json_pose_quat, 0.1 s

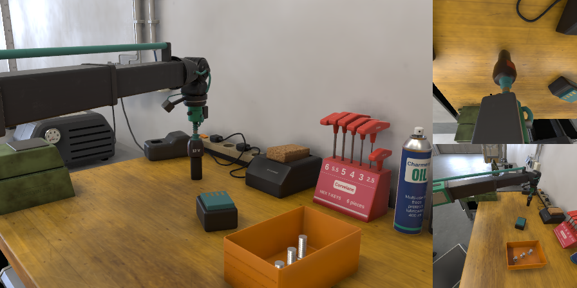R 940 -354 119, 0 0 -100, -49 -87 0, 0. Camera -246 -548 444, 96 11 -27, 11 -99 -1
{"arm": {"position": [0.940, -0.354, 0.119], "rotation": [0.001, -0.968, 0.251, 0.000], "gripper": 0.000}}

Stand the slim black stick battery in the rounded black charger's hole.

{"arm": {"position": [0.941, -0.353, 0.125], "rotation": [0.000, -0.968, 0.251, 0.002]}}
